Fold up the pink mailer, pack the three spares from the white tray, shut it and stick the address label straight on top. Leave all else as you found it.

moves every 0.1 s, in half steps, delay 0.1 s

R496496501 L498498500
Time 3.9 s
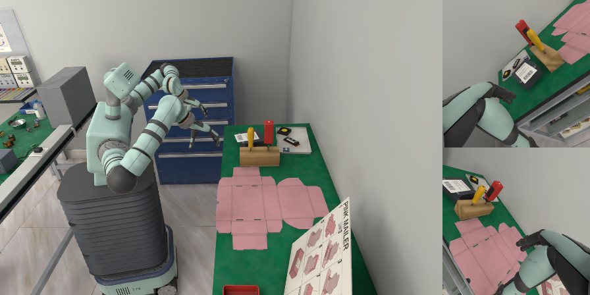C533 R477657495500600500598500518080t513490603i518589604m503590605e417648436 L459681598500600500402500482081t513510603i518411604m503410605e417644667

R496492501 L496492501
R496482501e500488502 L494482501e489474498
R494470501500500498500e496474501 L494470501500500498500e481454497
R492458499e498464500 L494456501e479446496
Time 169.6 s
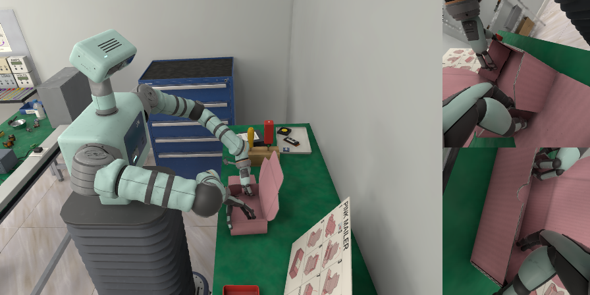C533 R509717451523570432581524553080t512493603i518589604m502591605e485642404 L519727502525597500497501600000t511469604i517461604m503459604e463661575

R511500484476478500500t501497500
R511500484476476500500
R511502484474476500500m498493501
R511502484474478500500t500499500
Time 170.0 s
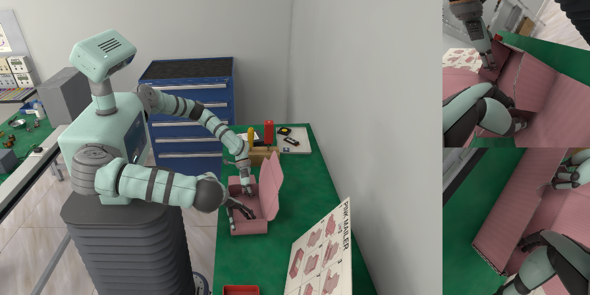C533 R510717449538557427569535563080t513491603i518589604m500590605e486641405 L519727502525597500497501600000t511469604i517461604m503460604e463661575

R513500483474478500500t500499500m501494501
R511500482476480502500
R509502484486488500500m502494501
Rm501494501
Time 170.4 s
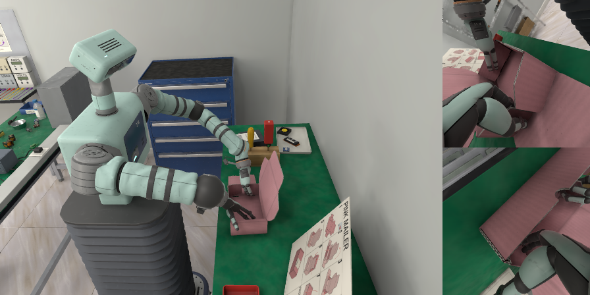C533 R512716447551545427556547568080t513489603i518592603m500589605e487638407 L519727502525597500497501600000t511469604i517461604m503459604e463661575

Ri500496501
R507504491496504501500i500495502m501494501
Rm502495501
Ri499493502
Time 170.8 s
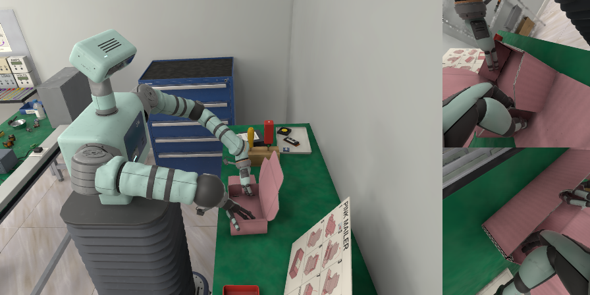C533 R512716447553543427555548569080t513490603i518592603m500589605e487638407 L519727502525597500497501600000t511469604i517461604m503459604e463661575

Ri499492502m503495501
R506504489i499491502m503495501e500496502
R507508485498502502500i499489503m504495501
R507510481499500504500i499488503
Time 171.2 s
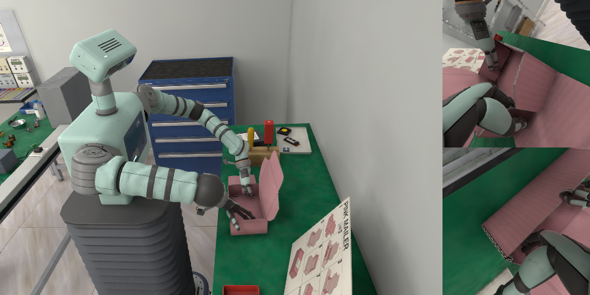C533 R512716447553543427555548569080t513490603i518591603m501589605e487638407 L519727502525597500497501600000t511469604i517461604m503459604e463661575

R506514479496502503500i499486504m504496501 L503518504
R506518479494508501500i500484504m505496501 L503512504
R505518481494514499500m505496501 L503506504
R503518483493518497500 L502500502
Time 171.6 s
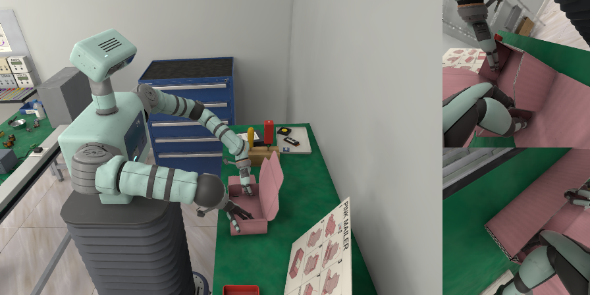C533 R512718446552544427555548568080t513490603i516586605m504588605e486639407 L519727503525597500497501600000t511469604i517462604m503458605e463661576

R502518487497520494500i502489502 L502496498
R499516492502520489500m499502500 L500494498i496524484m501515490
R497518492505518485500i502493501m498504499 L498492498
R497520492507514483500t506504502m498504499
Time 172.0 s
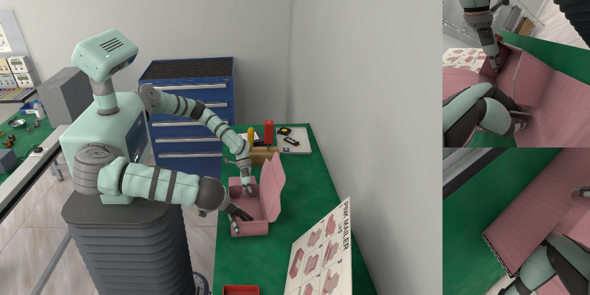C533 R513720445545543421566544561080t507486601i517581606m506587606e485644409 L520726503525597500497500600000t510469604i518462604m504457605e463660576

R499518492502510486500t508505503m498502500
Rt512507504m499501500
Rt514508504
Rt516509504
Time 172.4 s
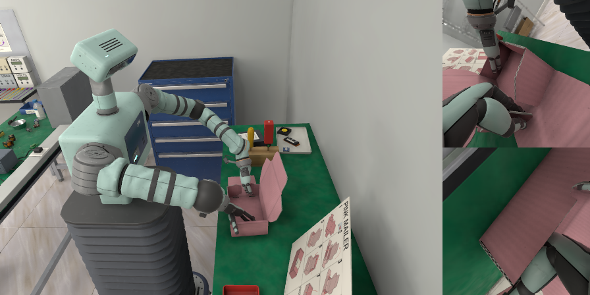C533 R513721446543544422570538560080t504485600i519580606m504590605e485645408 L519726503525597500497500600000t510469604i518462604m504457605e463660576

Rt517510505
R498514490t516510504
R498510490t516510504i499494501 L499496494
R498506490t517512504 L501494492t510461475m501516490
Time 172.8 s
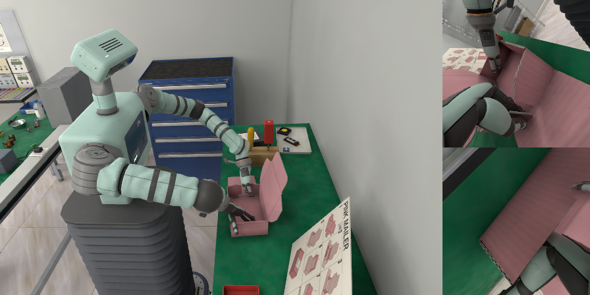C533 R513720445543544422570539560080t508486601i519581606m504590605e485644408 L519726503525597500497500600000t510469604i518462604m504457605e463660576

R498502490t516511504 L500494490
R499500492t514510503i497493501 L500496488
R500500488 L500496486
R499504484e499506504 L499498484500502500500m501513491
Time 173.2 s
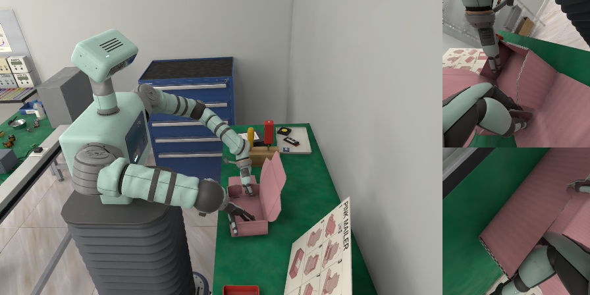C533 R512719445543544421570539560080t516490604i520582606m504590605e485644408 L520725501525597501497500600000t511469604i518462604m503459604e464660575

R500506474497506492500t507506501m500499500 L500498478
R500506464t505505501i496490502 L501498469500502500500
R500506453497508492500t503503501 L499498460502504500500
R499506449t502501500 L498498456502504500500
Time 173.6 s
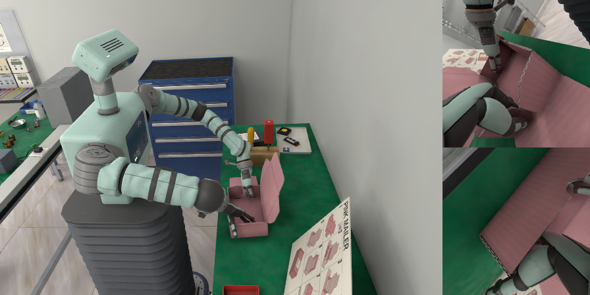C533 R512719442543543421571539559080t520494605i519583606m504590605e485643406 L520725497524597500498501600000t512469604i518461604m504459604e466661573

R499504449497508494500t502501500i496491501 L500498455500504500500
R498506452t502502500 L501498457t506470484i497519489m500509495
R499504458497506494500t503502500 L502498463500502500500t502491497i499506498m500503499
R498502464497506494500t502501500e498500486 L498498468500504500500t500501500i500499500m499500500
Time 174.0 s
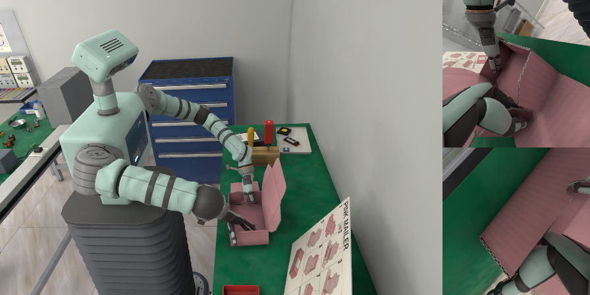C533 R511719433541543420572538557080t517492604i517582606m504590605e485642399 L521725488524597500501500600000t512469604i518461604m504459604e470663567

R499502470 L498498476t500501500i500499500m499499499
R498500478497506496500t502500500 L499498484t501501500i500497501m500498499
R498500486t501500500 L498498490t501501499i500496501m500498499
Lt502504500i501489501m500493501
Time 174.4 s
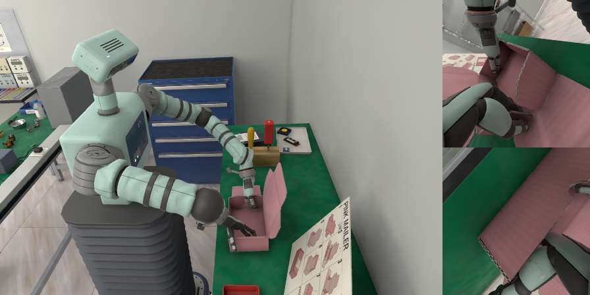C533 R511719427539542418574538555080t516491603i516580606m504590605e485641396 L521725483524597499503500600002t511473605i518461604m504457604e472664563

Rt500500499i500495501 Lt502507499i501482500m500490501
Rt499500499 Lt501505500i500483500
Rt501500499i500499500 Lt501501500i500492500m500495501
Rt501501500i501500500 Lt500498500
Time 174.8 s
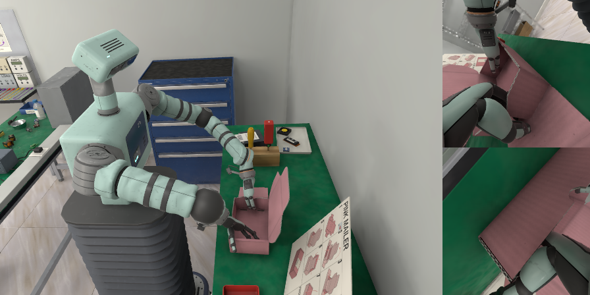C533 R511719427539542418575538554079t515491603i515576607m504590605e485641396 L521725483524597499503500600018t512478604i518446605m504448605e471664563

Rt501503501i501501500 Li500502500m499499500
Rt501503500i501501500 Lt500498500
Rt503502500i501502500 Lm500499500
hold
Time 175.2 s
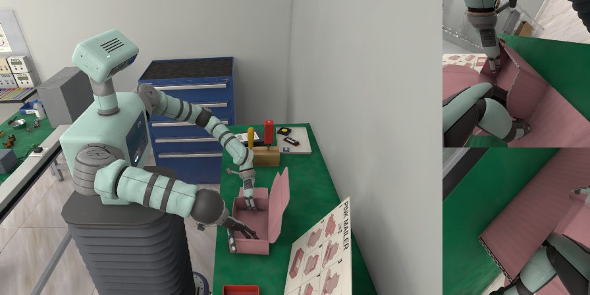C533 R511719427539542418575538554078t515493603i516577607m504590605e485641396 L521725483524597499502500600018t513477604i518445605m503446605e471664563

Ri501504499 L497496496
R498500498t502501501i501509498
Ri501510498
Rt501501500 L498498498
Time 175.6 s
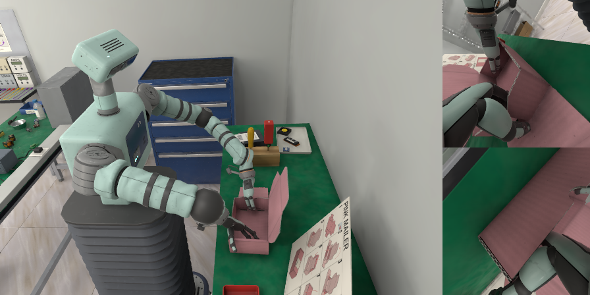C533 R511719427538542418575538554080t515493603i517584606m504590605e485641396 L521725482524597499503500600018t513476604i518446605m504446605e472664563

hold
hold
Rt502500500
hold
hold
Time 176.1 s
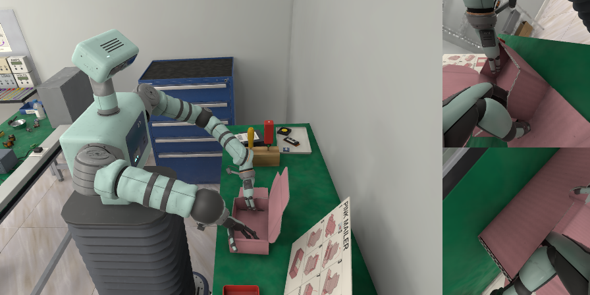C533 R511719427538542418575538554080t514495603i518588605m504590605e485641396 L521725482524597499502500600018t513476604i518446605m504446605e472664563

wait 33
R506482497514506512500 L498488498501500504500t500505500i500495500m500495500
R511466496531514525500 L500478500499502506500t500510500i500490500m500490500
R510464498540518521500t499498501 L502474500497502509500t500515500i500485500m500485500
R501470504547520514500t497497501 L500474498497502509500t500513500i500487500m500487500
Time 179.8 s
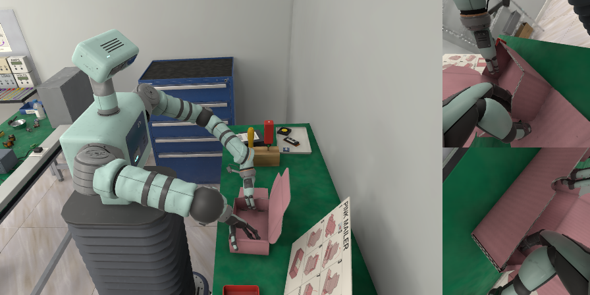C533 R512716426530554421574539555080t517494603i518588605m504590605e485635391 L521723482522598499503500600026t513480604i518441605m504441605e472663563

R495472505550522510500t497497501 L500474500499502508500t500509500
R494474503550524510500t497497500 L500476500499502508500
R494476503550524510500e476484441 L500476500497502509500
R495478505550522510500 L500474500497500509500
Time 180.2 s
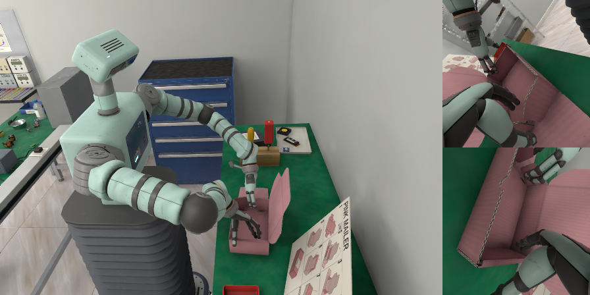C533 R511712428512581443580526554080t514491604i518588605m504590605e481630377 L521718482515599498504502600051t513493604i518429605m504429605e475660563

R495480505550522510500 L500476502499500508500
R494480503550524510500 L502476500499502508500
R492480501550522510500 L502476500498502511500
R492480503550520510500 L500476502498502511500t500502500i500498500m500498500
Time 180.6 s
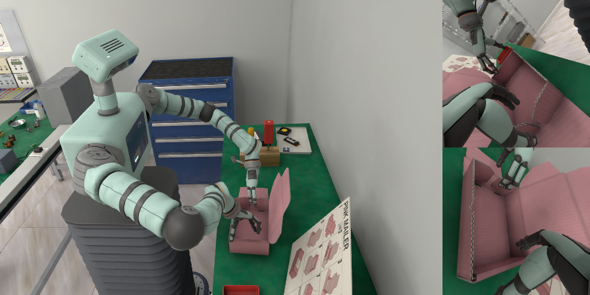C533 R510708430499597477588512546080t513490603i518588605m504590605e474629365 L522713482509600496505503600052t513493604i518428605m504428605e476657563

R495482507552518509500 L502476510497500509500t500508500i500492500m500492500
R498482513550510510500 L503478518497500509500t500513500i500487500m500487500
R502488522539490505500e485498484 L502488526497498507500t500515499i500486499m500485500
R509494529524468498500e510486508 L502498532
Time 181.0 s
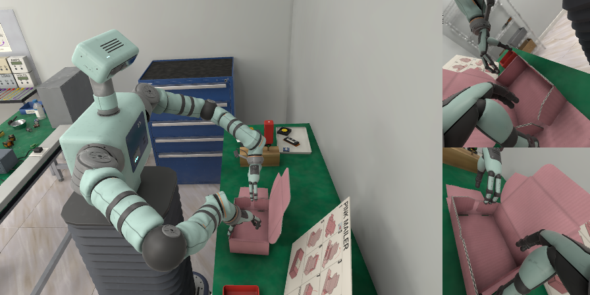C533 R509704433492598516593502538080t512490603i518588605m504590605e465631355 L522709484501600494505505600067t513500605i518420606m504421606e477654563

R514498532505456491500e532474531 L500506535498498500500i500496499
R515502530489452486500 L502508534496496501500
R513506528481450485500 L502508536
R511508527479450483500 L500506535498496500500
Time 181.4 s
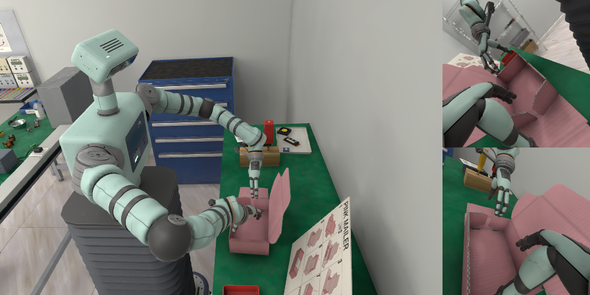C533 R512704440491598519577495563080t512490603i518588605m504590605e470625360 L523710491500600492503508600081t513510603i518411604m504411605e475655567

R512520524481452483500 L500506535498496500500
R510534521482458487500 L500508535498496500500
R506550511488474492500 L500508533498496500500
R501562504 L502506532498496498500
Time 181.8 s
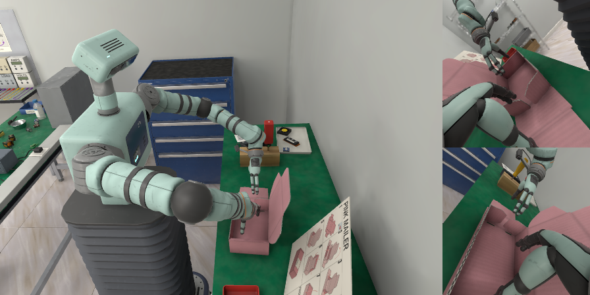C533 R516711445499600501548500588080t512490603i518588605m504590605e482617379 L524713500500600490500510600081t513511603i518411604m504411605e470656572

R498566498 L502506532
R497558496500500498500 L499508531498498500500
R496542499 L499506531498496500500
R496526501 L499506531498496500500
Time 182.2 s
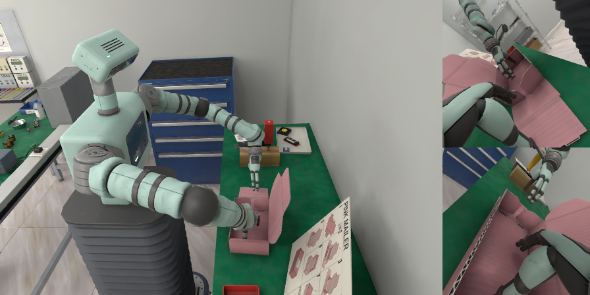C533 R516725445500600500546500589080t512490603i518588605m504590605e482629380 L525715507500599489497511599081t513511603i518411604m504411605e467657575

R498520500 L499502520
R498518498
R495518497m499501501
hold
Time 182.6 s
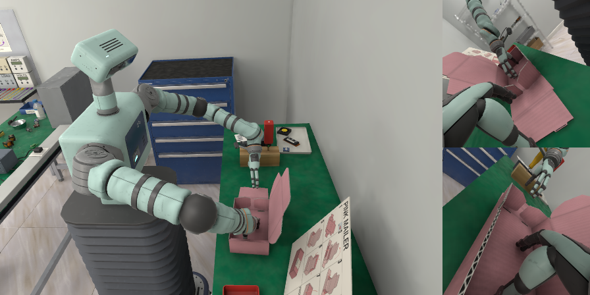C533 R516728445502600502546498589080t512489603i518588605m504589604e481632379 L524715511501599488496512599081t513511603i518411604m504411605e466657575

Rt501500500m500501502
hold
Rm499502502
hold
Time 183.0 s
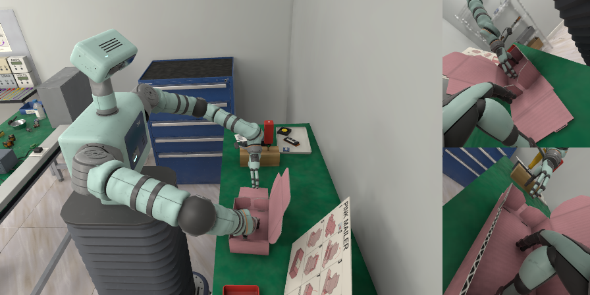C533 R516728445502600502546497589080t513489603i518588605m504589604e481632379 L525715511500599488496512599081t513511603i518411604m504411605e466657575

L502498500
Rt501501500m498503502 L504498499
hold
hold
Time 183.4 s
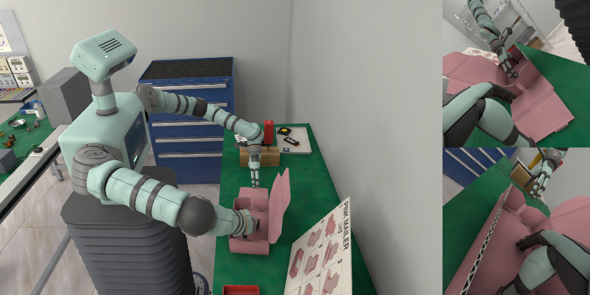C533 R516727445502600502546497589080t513489603i518588605m504589605e481632379 L525715510500599488496512599081t513511603i518411604m504411605e467657575

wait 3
Rm497503501
Rt500501500
Rt501502500 Li499500500m500502500
Rt501503500m497504501 Li498500500m500519498
Li496500500m500543483
Rt501504501 Li496500500m501545467
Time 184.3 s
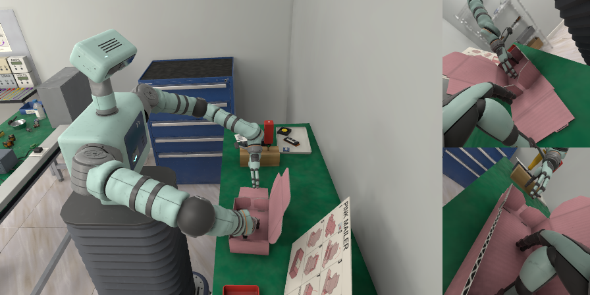C533 R516727445502600503546497589080t513490602i518588605m504590605e481632379 L525715510501599488496512599081t513511603i517411604m503423605e467657575

Rt501505501 Li497500500m502530464
Lm501512477
Li499500500
Lm500502494
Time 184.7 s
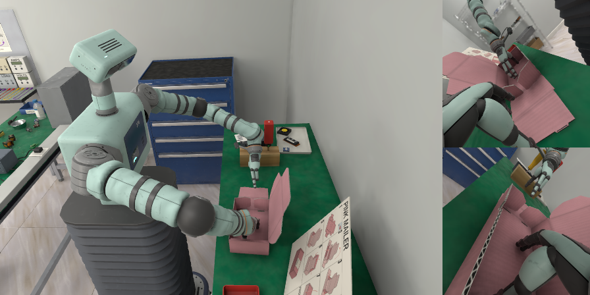C533 R516727445502600503546497589080t513491603i518588605m504590606e481632379 L525715510501599488496512599061t513511603i513411604m505462569e467657575

Rt502504501
hold
Lm500500499
hold
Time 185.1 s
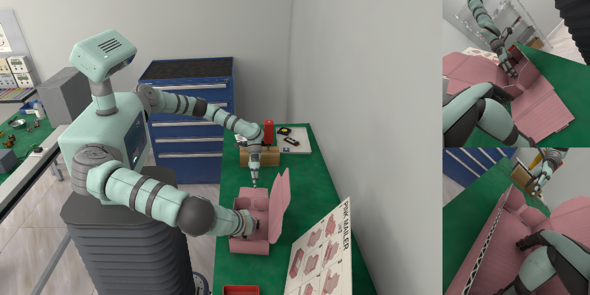C533 R516727445502600503545497589080t513491603i518588605m504590606e481632379 L525715510501599488496512599061t513511603i513411604m505464563e467657575

Rm497503500
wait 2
Rm497502500
Rt502504501
hold
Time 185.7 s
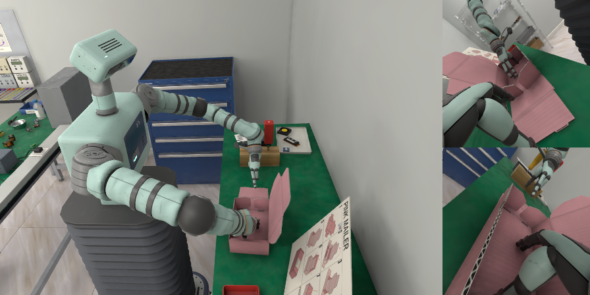C533 R516727445502600502545497589080t513491603i518588605m503590605e482632379 L525715510501599488496512599061t513511603i513411604m505464563e467657575

hold
hold
hold
Rm498502502
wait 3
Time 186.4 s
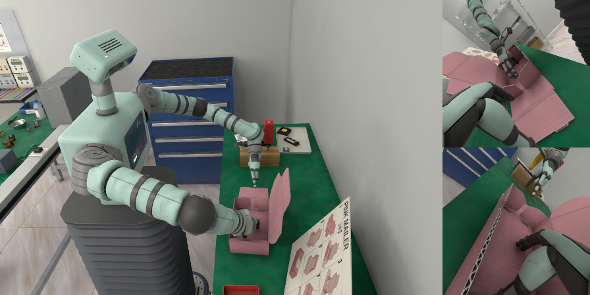C533 R516727445502600502545497589080t513491603i518588605m503590605e482632379 L525715510501599488496512599061t513511603i513411604m505464563e467657575

Rt503503501
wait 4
Rt502503500
hold
hold
R498518500
hold
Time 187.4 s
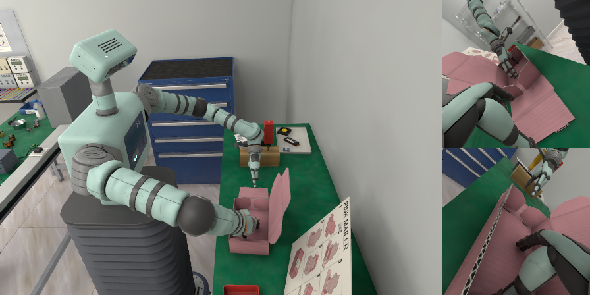C533 R516727445502600502545497589080t513491602i518588605m503590605e481632379 L525715510501599488496512599061t513511603i513411604m505464563e467657575

hold
Rm498503500
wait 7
L502500500
L502508500t500494501i500506501
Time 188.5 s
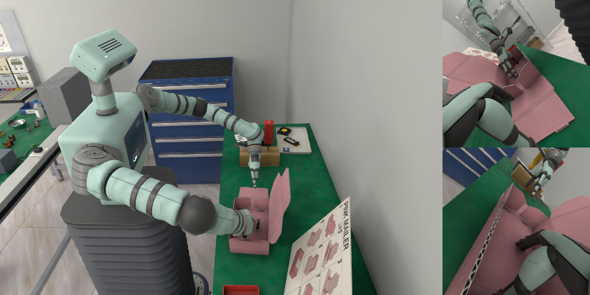C533 R516727445502600502545497589080t513491602i518588605m503590605e482632379 L525715510501599488496512599061t513511603i513411604m505464563e467657575

L502516500t500491500i500511498
Rm498503501 L502518500t500488495i500511494
L502518500t500487488i500512487
L504518499t501488492i500508495m500500499
